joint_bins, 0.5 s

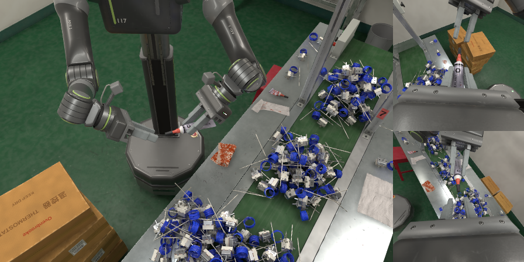R joints 61 -4 66 57 -99 94, 627 89 476, -6 79 -60, 83 38 41, 25. L joints 36 32 104 73 -92 -35, 588 192 467, 37 -69 -62, -92 -38 -12, 25. Torso joints 870. Camera 1117 220 1158, -60 -1 -80, -2 100 0

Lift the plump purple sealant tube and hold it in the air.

127 115 132 116 130 133 59 128 128 128 128 128 128 51 128
